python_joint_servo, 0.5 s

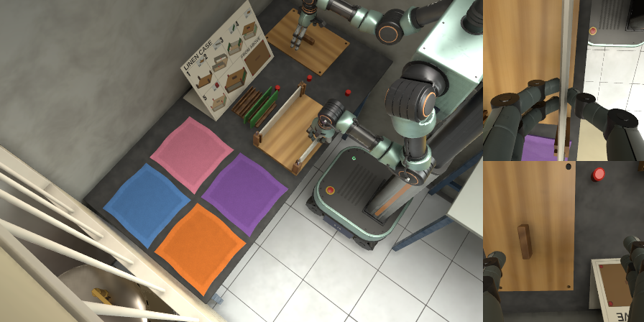R joints 34 -13 61 -11 -96 -84, 585 -124 963, 0 0 -100, 0 100 0, 126, tips 0 -75 146, 12 74 147, -12 74 147. L joints -29 -2 128 -1 -94 -3, 276 226 926, 8 -2 -100, -100 3 -8, 2, tips 0 10 145, 12 -9 146, -12 -9 146. Torso joints 889. Base. Camera 62 920 2368, 25 -28 -93, -79 -62 -2
right.servo_j([0.592, -0.230, 1.070, -0.192, -1.673, -1.460])
right.gripper.move(0.126)
right.move_thumb(0.000, -0.075, 0.146)
right.move_index(0.012, 0.074, 0.147)
right.move_middle(-0.012, 0.074, 0.147)
left.servo_j([-0.512, -0.040, 2.228, -0.009, -1.636, -0.052])
left.gripper.move(0.002)
left.move_thumb(0.000, 0.010, 0.145)
left.move_index(0.012, -0.009, 0.146)
left.move_middle(-0.012, -0.009, 0.146)
torso.move(0.889)
base.move(0.000, 0.000, 0.000)

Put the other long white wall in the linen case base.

left.servo_j([-0.514, -0.034, 2.155, -0.003, -1.560, -0.048])
left.gripper.move(0.000)
left.move_thumb(0.000, -0.015, 0.131)
left.move_index(0.012, 0.010, 0.137)
left.move_middle(-0.012, 0.012, 0.136)
